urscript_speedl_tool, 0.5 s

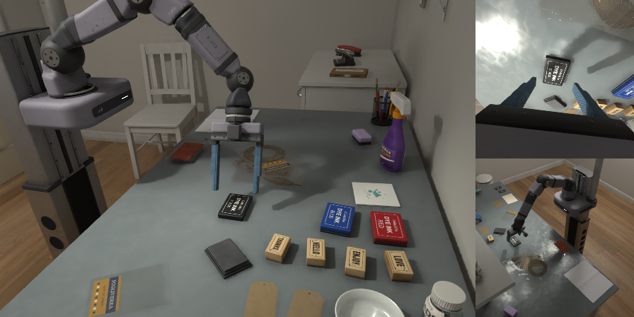R -35 464 733, -10 90 -42, 97 -1 -24, 96. Camera 530, -3 46 89, 100 6 0

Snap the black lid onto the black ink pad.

speedl(in_tool([0.016, -0.003, 0.057, 0.05, 0.00, 0.11]), a=5)
rq_move(64)
